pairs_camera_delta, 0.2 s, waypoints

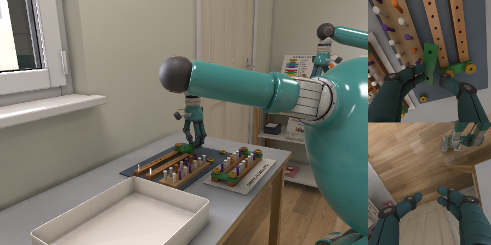R 616 -167 1307, 2 96 27, -80 17 -57, 30, tips 0 -24 145, 12 23 147, -12 23 147. L 35 76 1087, 2 96 26, -57 -21 80, 15, tips 0 15 144, 12 -16 146, -12 -17 146. Base. Camera 445, -2 -96 -27

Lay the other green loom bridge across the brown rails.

R: position x=+0 y=+0 z=+0 thumb thumb_x=+0 thumb_y=+0 thumb_z=+0 index index_x=+0 index_y=+0 index_z=+0 middle middle_x=+0 middle_y=+0 middle_z=+0 | L: position x=-40 y=+10 z=-32 rotation rx=+0.4 ry=+17.3 rz=+4.8 grip=-15 thumb thumb_x=+0 thumb_y=-12 thumb_z=-5 index index_x=+0 index_y=+13 index_z=-5 middle middle_x=+0 middle_y=+11 middle_z=-4 | base forward=+0 left=+0 turn_left=+0.0
